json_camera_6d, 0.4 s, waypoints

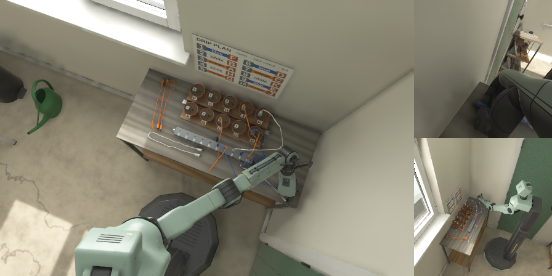R 432 268 1500, 37 32 87, -26 94 -23, 0, tips 23 41 127, 25 67 129, 8 52 85, -13 49 75. Base. Camera 1519, 0 -24 -97
{"arm": {"position": [0.432, 0.268, 1.500], "rotation": [0.895, 0.138, -0.424, -0.255, 0.938, -0.235], "gripper": 0.000, "thumb": [0.023, 0.041, 0.127], "index": [0.025, 0.067, 0.129], "middle": [0.008, 0.052, 0.085], "ring": [-0.013, 0.049, 0.075]}, "base": [0.000, 0.000, 0.000]}

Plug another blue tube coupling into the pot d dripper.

{"arm": {"position": [0.432, 0.259, 1.465], "rotation": [0.894, 0.139, -0.425, -0.257, 0.937, -0.235], "gripper": 0.000, "thumb": [0.022, 0.044, 0.127], "index": [0.025, 0.064, 0.129], "middle": [0.008, 0.052, 0.078], "ring": [-0.013, 0.050, 0.070]}, "base": [0.000, 0.000, 0.000]}
